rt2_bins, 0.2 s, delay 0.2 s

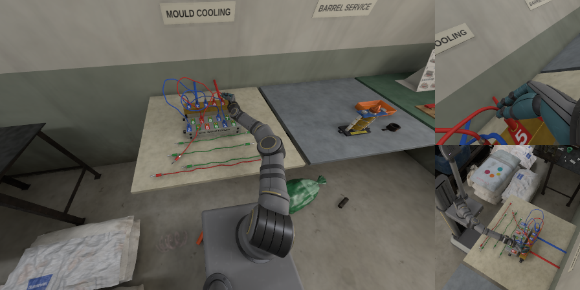R 812 -8 152, 75 65 -14, 66 -76 0, 0, tips 15 33 106, 23 45 106, 4 47 105. Base. Head -9 52. Camera 13 146 674, 62 -9 -78, -15 -99 0

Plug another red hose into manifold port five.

0 128 128 128 128 128 128 255 128 128 128 128 128 128 128 127 127 128 128 128 128 128
